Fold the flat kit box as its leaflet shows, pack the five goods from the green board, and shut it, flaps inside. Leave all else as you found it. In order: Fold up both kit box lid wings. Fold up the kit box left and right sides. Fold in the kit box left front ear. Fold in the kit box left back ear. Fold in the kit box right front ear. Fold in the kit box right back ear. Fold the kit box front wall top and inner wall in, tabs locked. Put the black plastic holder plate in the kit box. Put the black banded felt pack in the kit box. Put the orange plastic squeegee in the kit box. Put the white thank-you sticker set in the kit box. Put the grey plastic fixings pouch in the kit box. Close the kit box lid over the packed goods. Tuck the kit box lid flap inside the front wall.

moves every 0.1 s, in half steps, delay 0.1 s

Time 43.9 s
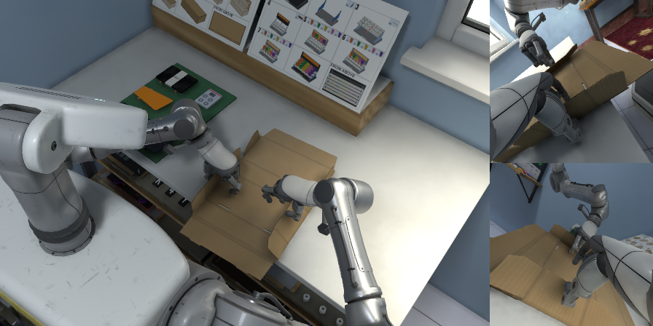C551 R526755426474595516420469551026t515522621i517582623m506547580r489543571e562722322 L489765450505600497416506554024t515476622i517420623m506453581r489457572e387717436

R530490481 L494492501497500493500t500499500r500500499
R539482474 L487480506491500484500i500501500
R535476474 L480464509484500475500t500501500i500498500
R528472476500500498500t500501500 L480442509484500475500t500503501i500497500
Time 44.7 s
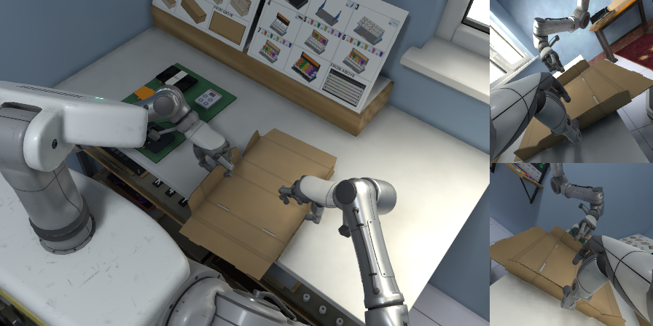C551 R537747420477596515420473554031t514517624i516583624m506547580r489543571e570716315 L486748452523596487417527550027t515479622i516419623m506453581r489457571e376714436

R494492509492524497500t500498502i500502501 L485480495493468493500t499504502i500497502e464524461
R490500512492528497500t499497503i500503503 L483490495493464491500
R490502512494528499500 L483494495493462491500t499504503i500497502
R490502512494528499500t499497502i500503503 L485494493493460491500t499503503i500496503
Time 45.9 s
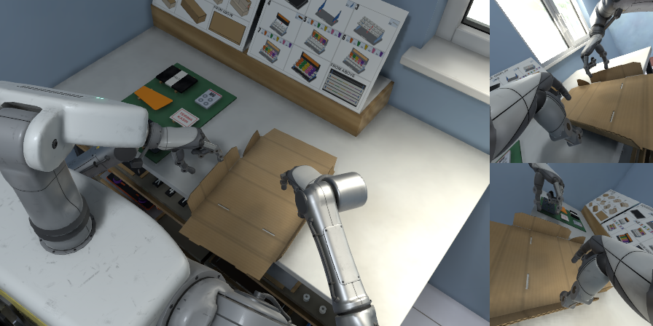C551 R533746428488599509462487592046t512508633i516594635m506547580r489543571e557727318 L478741450546589500414544474044t512491632i516407634m506453581r489457571e365735396

R492500513492528497500t500499500 L485496493495462493500t499504501i500497501
R492500513494528497500t499498500i500502500 L487496494495462493500t499503501i500498501
R490500512494528497500i501501500 L487494494495462491500t500502500
R490500512494528499500t499497500i500503500 L487494494493462491500t499502500i500498500
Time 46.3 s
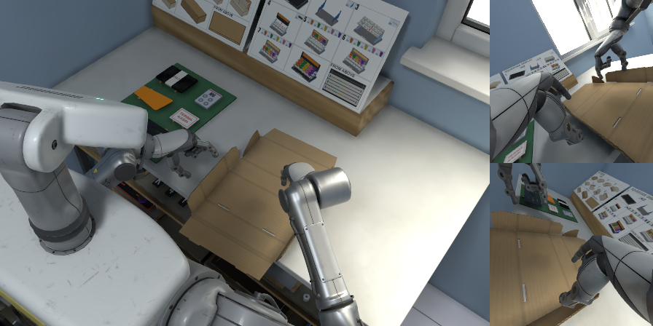C551 R532747430491599506481492598050t511506634i516597635m506547580r489543571e550730322 L475740450549586509427547450050t511494634i516404635m506453581r489457571e373742376

R490500512492528499500i500502500 L487494494493462493500i500499500e553516418
R492500513492528497500t500498500i500502500 L489494492493462493500t499502500i500498500e538508433
R491500515492526497500t499495500i500504500 L489494492495462493500t499505500i500495500e528504442
R492500511496520497500t499492500i500508500 L491496494497472495500t498508500i500492500e521502459
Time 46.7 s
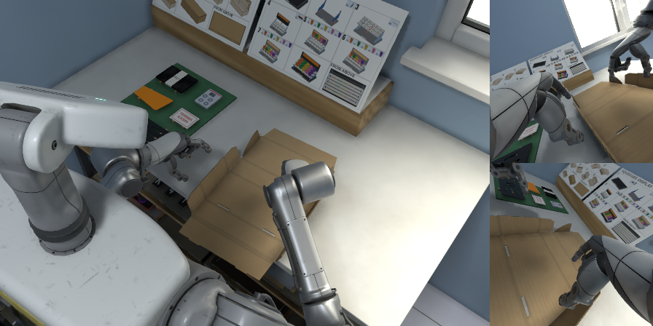C551 R530747433493600503501498600054t511503634i516599635m506547580r489543571e544732328 L472738449551584518446548430053t511496634i516402635m506453581r489457571e381745361

R495500503498510498500t498490500i500510500 L497498495498486498500t498510500i500490500e511502482
Rt498491500i500509499 L500498498t499510499i501491499
hold
hold
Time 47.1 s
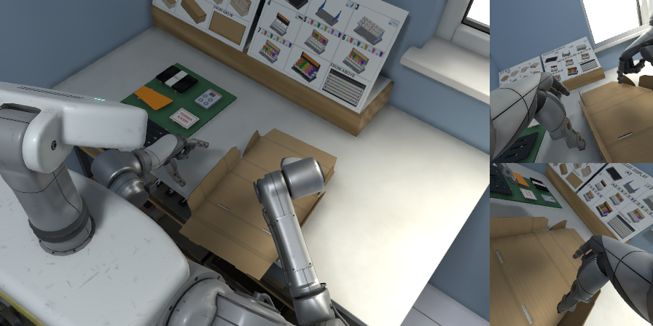C551 R530747434494600501508499600072t509491633i516612634m506547580r489543571e542733329 L471738449550583522454548425072t509509633i516389635m506453581r489457571e383745359

Rt500499500 Li500499500
hold
Lt500501500i500498499
Lt499508497i502489495m499495512r500499506
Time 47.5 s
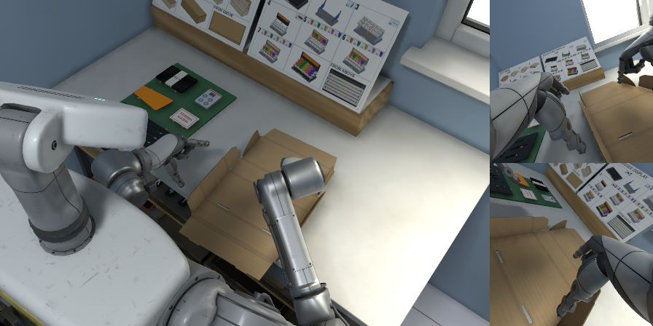C551 R529747434494600501508499600073t509490633i516611635m506547580r489543571e542733329 L471738449550583522454548425074t509511633i517389635m506453581r489457571e383745359

Lt498517492i505477487m498470535r498488531
Lt498523485i507473481m499435536r497448549
Lt498519486i506480481m501420516r495416534
Li503490489m502443499r501423506
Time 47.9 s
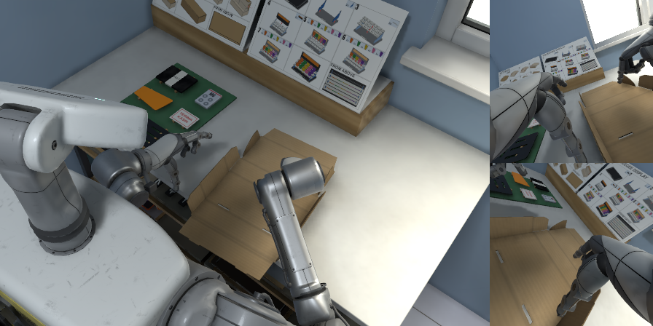C551 R530747434494600501508499600073t509490633i516611635m506547580r489543571e542733329 L471738449550583522454548425104t506535619i524362617m505390621r485406623e383745359

Lt500505496i501495495r504458490
Lt500502498m500487495r504483492
Lr501489493
Rt500499500i501504499m500500501 Lr500493495
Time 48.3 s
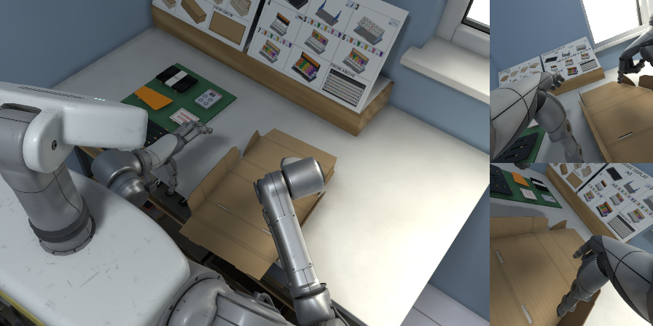C551 R530747434494600501508499600073t509490633i516611635m506547580r489543571e542733329 L471738449550583522454548425104t506539615i525357612m506359613r489360611e383745359

Rt499492497i502512495m499505512r500500506 Lm500498499
Rt498482491i505522488m498530535r498509528
Rt498477487i507524483m499566536r497548548
Rt498480485i506518484m501580516r497590531
